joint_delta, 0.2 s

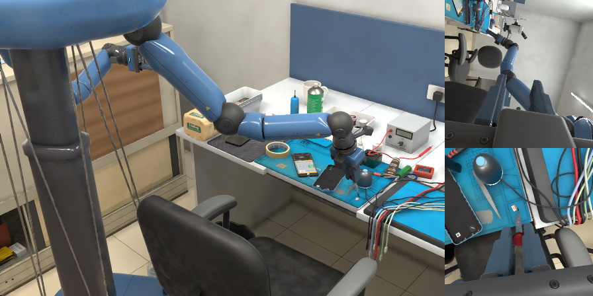R joints 91 35 62 17 -83 128, 135 -826 867, 28 -23 -93, -63 -77 0, 16. L joints -14 22 87 92 -96 19, 473 -113 1097, -35 -94 -1, -1 0 100, 35. Torso joints 686. Base. Camera -1325 -737 1774, 85 19 -49, 19 -98 -4

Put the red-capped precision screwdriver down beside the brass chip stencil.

R500500488501511496485 L500500500500500500500 B500500500
